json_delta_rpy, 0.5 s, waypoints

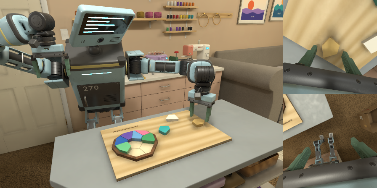R 389 -166 1142, 0 0 -100, 0 -100 0, 110. L 526 471 916, 0 0 -100, -83 -56 0, 68. Camera 1156 67 1302, -92 18 -35, 21 98 -3

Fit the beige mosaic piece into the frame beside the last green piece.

{"right": {"position": {"x": -0.1, "y": 0.1, "z": -0.1}}, "left": {"position": {"x": 0.2, "y": -0.2, "z": -15.7}, "rotation": {"roll": 0.4, "pitch": 0.4, "yaw": -0.1}, "grip": 0.55}}
